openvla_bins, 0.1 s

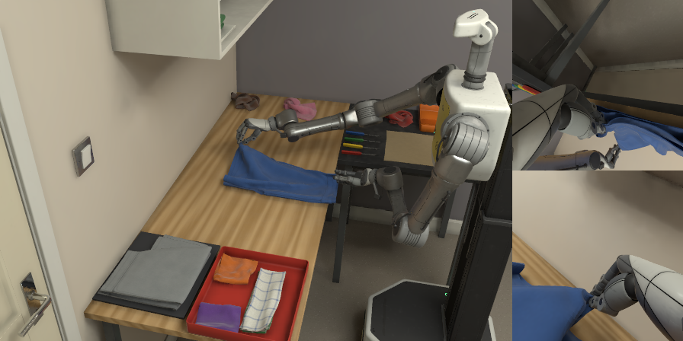R -69 -129 2286, -63 68 38, -77 -51 -38, 0, tips 17 41 135, 22 54 136, 7 53 137, -12 51 131. L 334 30 2157, -99 -15 7, -4 -17 -98, 0, tips 18 -47 135, 27 -56 136, 8 -55 135, -11 -51 132. Base. Camera 1195, 0 -85 -53

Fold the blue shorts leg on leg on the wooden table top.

129 131 134 128 128 130 0 128 128 128 128 128 128 128 128 128 128 128 128 128 128 128 128 128 128 0 128 128 128 128 128 128 128 128 128 128 128 128 128 128 128
